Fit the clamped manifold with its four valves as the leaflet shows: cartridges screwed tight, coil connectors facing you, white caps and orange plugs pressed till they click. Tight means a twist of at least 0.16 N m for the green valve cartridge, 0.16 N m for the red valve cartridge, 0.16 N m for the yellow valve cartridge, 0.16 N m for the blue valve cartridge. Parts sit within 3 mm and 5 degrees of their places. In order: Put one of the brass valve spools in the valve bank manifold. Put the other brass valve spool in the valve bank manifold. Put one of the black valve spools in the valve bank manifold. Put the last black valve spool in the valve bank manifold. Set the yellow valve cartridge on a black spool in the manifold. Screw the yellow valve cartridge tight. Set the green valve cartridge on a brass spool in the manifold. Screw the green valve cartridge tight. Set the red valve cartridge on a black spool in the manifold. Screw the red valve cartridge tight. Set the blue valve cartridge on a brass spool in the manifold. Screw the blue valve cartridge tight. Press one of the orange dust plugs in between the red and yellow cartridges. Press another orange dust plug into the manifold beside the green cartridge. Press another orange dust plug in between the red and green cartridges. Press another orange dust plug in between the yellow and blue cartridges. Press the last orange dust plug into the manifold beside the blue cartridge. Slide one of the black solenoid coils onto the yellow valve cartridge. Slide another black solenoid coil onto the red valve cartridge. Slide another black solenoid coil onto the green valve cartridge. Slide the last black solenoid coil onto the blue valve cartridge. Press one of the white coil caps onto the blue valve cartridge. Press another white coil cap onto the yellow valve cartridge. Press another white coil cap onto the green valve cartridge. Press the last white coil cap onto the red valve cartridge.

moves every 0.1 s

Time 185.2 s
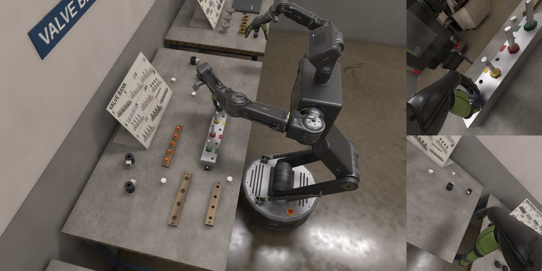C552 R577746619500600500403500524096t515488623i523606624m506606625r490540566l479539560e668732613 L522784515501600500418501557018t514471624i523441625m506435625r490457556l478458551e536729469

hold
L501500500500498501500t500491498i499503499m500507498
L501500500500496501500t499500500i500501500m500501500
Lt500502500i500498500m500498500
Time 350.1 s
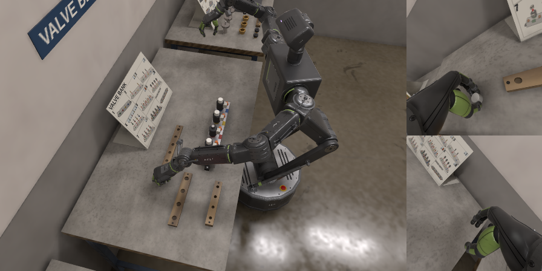C552 R510746628500600500401500488044t515517624i524577625m506577625r490541566l478539560e597734654 L454797415497600500599503512016t515470624i524440625m506439625r490460564l479461558e551724408

Li498508497m499508497r500500497
Li498509497l500500498
Lt502483495r500500497l500500498
Ll500500498
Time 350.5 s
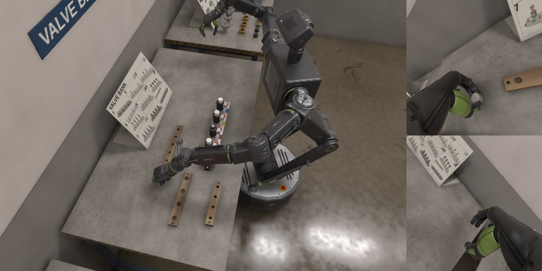C552 R510746628500600500401500488044t515517624i524577625m506577625r490541566l478539560e597734654 L454797415497600500599503512016t515470624i524440625m505439625r490460560l479460555e551724408

Lt501482495r500499497l500499498
Li498510497m500509496l500499498
L502499499t502482494r500499498l500499498
Lt502481494r500499498l500499498
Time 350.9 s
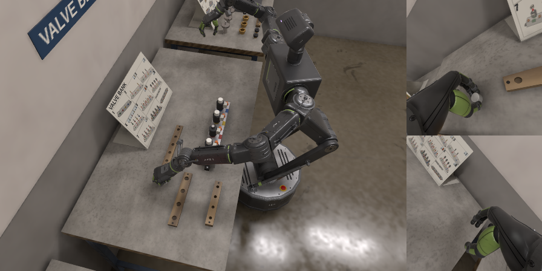C552 R510746628500600500401500488044t515517624i524577625m506577625r490541566l478539560e597734654 L454797414497600500599503512015t515470624i524440626m505439625r490459557l478459552e551724408

hold
Li498511496r499499499
Lt502480493m500510496r499498499
hold
L502493501t502479493i498512496
L505484504
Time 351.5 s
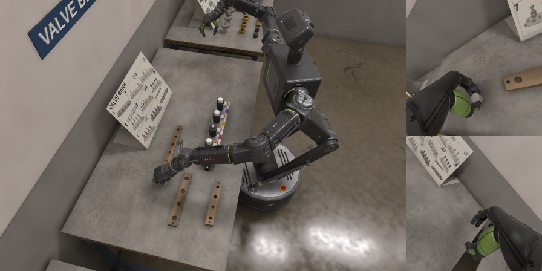C552 R510746628500600500401500488044t515517624i524577625m506577625r490541566l478539560e597734654 L455796415497600500599503512015t515469624i524440626m505439625r490457556l478458551e552724408

L513476511500502500500m500511495e511481493
L524473523500504500500e519481487
L532472531500505500500e523486484
L535472535499506500500
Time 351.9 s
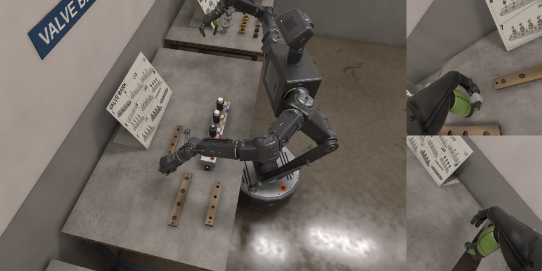C552 R510746628500600500401500488044t515517624i524577625m506577625r490541566l478539560e597734654 L464786424497600500600503507015t515469624i524440626m506439625r490457556l478458551e559717403

L536472536500506500500
L536473537500507500500
L537474537500508499500
L537475536500508499500
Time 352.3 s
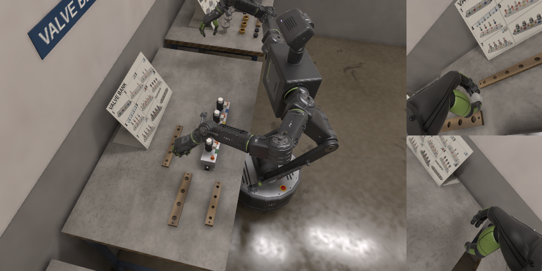C552 R510746628500600500401500488044t515517624i524577625m506577625r490541566l478539560e597734654 L479774440496600500600504497015t515469624i524440626m506439625r490457556l478458551e569712398

L536474536500507499500e513487497
L536474537500507499500e511487498
L537476537501508499500e509488500
L538481538501507499500e506488501
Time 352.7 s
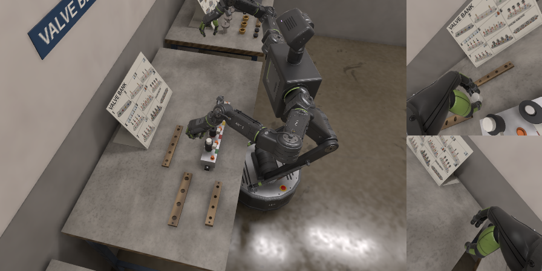C552 R510746628500600500401500488044t515517624i524577625m506577625r490541566l478539560e597734654 L495763456497600500599503486015t515469624i524440626m506439625r490457556l478458551e574707397

L538489538500506499500e501489503
L536497537500506500500e496490506
L528503529500504500500
L517508518500502499500
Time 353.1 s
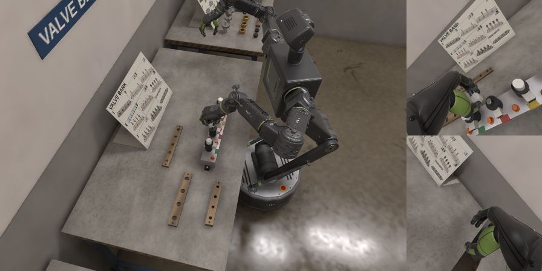C552 R510746628500600500401500488044t515517624i524577625m506577625r490541566l478539560e597734654 L510761471496600500598504478015t515469624i524440626m506439625r490457556l478458551e573703399

L509508509501501499500
L503504502
hold
hold
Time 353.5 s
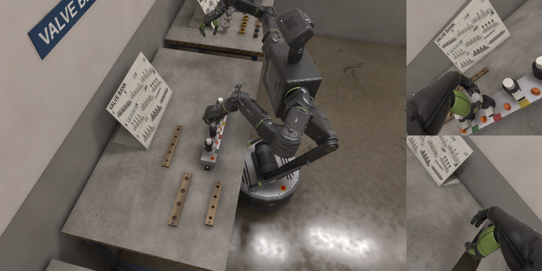C552 R510746628500600500401500488044t515517624i524577625m506577625r490541566l478539560e597734654 L512763474497600501597503478015t515469624i524440626m506439625r490457556l478458551e572703399

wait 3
L500500499
hold
L500500499
hold
hold
L501501499
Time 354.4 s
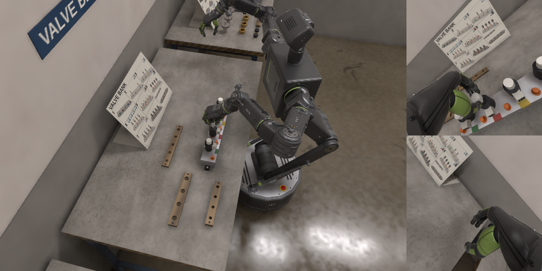C552 R510746628500600500401500488044t515517624i524577625m506577625r490541566l478539560e597734654 L512764474497600501597503478015t515469624i524440626m506439625r490457556l478458551e572703399

L502503499
L503504500
hold
L500502499t501479492i498512495
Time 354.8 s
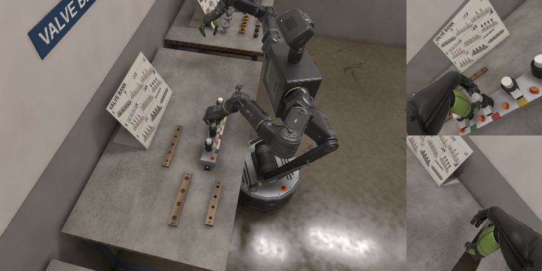C552 R510746628500600500401500488044t515517624i524577625m506577625r490541566l478539560e597734654 L513765474497600501597503478015t515469624i524440626m506439625r490457556l478458551e571704399

L498503498
L498504498
L499504498
L501504499
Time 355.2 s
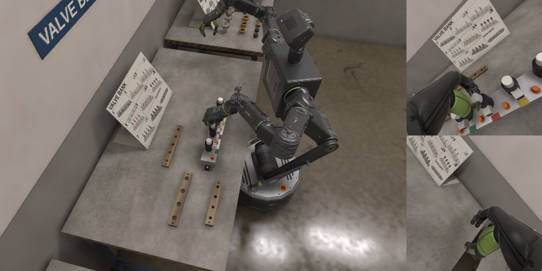C552 R510746628500600500401500488044t515517624i524577625m506577625r490541566l478539560e597734654 L512767474497600501597503477015t514470624i524441625m506439625r490457556l478458551e571705399

L501505499
L501506499
L500505499
L500505499
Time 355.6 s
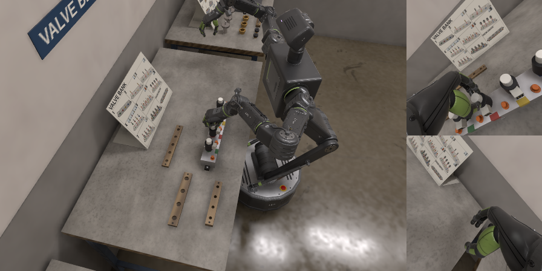C552 R510746628500600500401500488044t515517624i524577625m506577625r490541566l478539560e597734654 L512769474497600501597503477015t513470624i524441625m506439625r490457556l478458551e570706399

L500505499t504478493i497511496
L501506499
L501507499
L500507498
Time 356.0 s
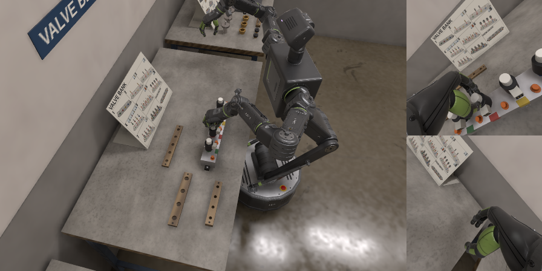C552 R510746628500600500401500488044t515517624i524577625m506577625r490541566l478539560e597734654 L512770474496600501597504477015t513470624i524441625m506439625r490457556l478458551e570707399

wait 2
Lt503484496i498508498m500507498
L500505498t501495499i500502499m500502499
Lt500501500i500499500m500499500
Lt500503500i500497500m500497500
Lt500505500i500493500m500495500
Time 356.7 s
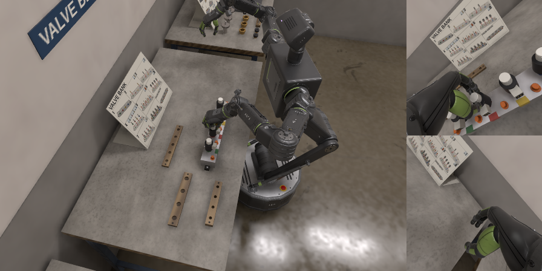C552 R510746628500600500401500488044t515517624i524577625m506577625r490541566l478539560e597734654 L512771474497600501597503477020t513473624i524439625m506437625r490457556l478458551e570707399

L501499499t501518500i500480500m500482500r500501502l500500503
L501491499t502530499i501468499m500477501r500502506l501502505
L501481498t502524499i499476499m501479500r500501504l501503505
L501469494t501509500i499490500r500501506l501502504e514487497
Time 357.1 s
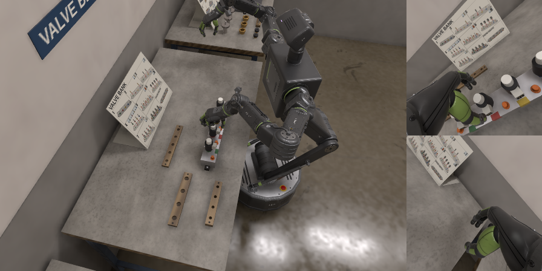C552 R510746628500600500401500488044t515517624i524577625m506577625r490541566l478539560e597734654 L513766473497600501597503477074t515500624i524409624m506413625r490459561l479461556e571706399

L503460489t500498501r500501505l500500503e520486496
L504458482t500496501i500502501m500499500l500500502e525492493
L505459477l500500502e526498491
L505461476r500500501e524500492
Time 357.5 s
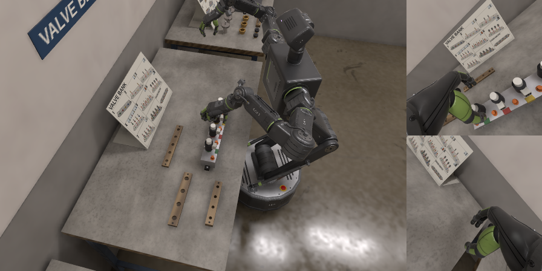C552 R510746628500600500401500488044t515517624i524577625m506577625r490541566l478539560e597734654 L514748465497600501597503478071t515496625i524411626m506411625r490460565l478461559e581702396

L505466478
L503475483
L502484489
L501492495
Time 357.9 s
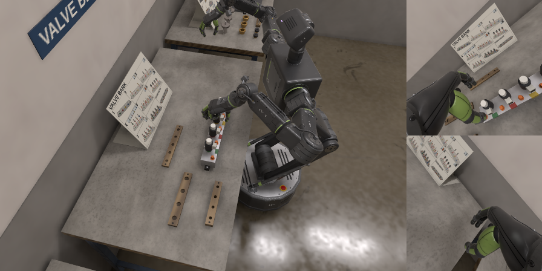C552 R510746628500600500401500488044t515517624i524577625m506577625r490541566l478539560e597734654 L515738459497600501597504478070t515496625i524411626m506411625r490460566l478461559e588703394

L500497498
hold
hold
hold
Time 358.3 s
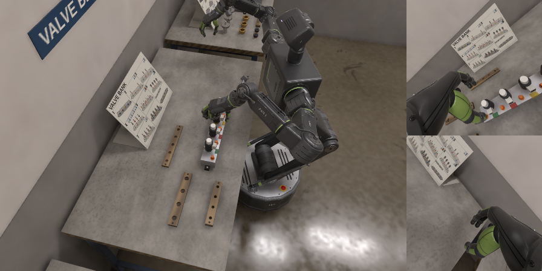C552 R510746628500600500401500488044t515517624i524577625m506577625r490541566l478539560e597734654 L515738459497600501597503478070t515496625i524411626m506411625r490460566l478461559e588703394

hold
hold
hold
hold
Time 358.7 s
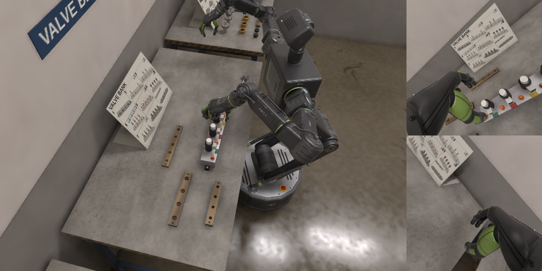C552 R510746628500600500401500488044t515517624i524577625m506577625r490541566l478539560e597734654 L515738459497600501597503478070t515496625i524411626m506411625r490460566l478461559e588703394

done
